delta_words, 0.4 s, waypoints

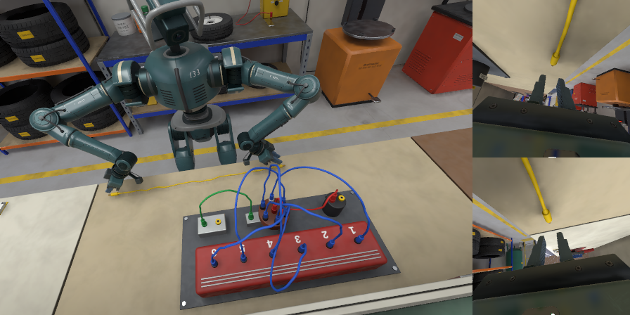R -627 767 509, -70 71 -11, 16 0 -99, 23. L 137 766 626, 70 71 9, -14 1 99, 23. Base. Camera 832, -6 76 64, 100 8 0

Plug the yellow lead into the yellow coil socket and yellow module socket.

R right 1 down 48 near 1 cw 1 L right 2 down 50 near 1 ccw 1 B500500500
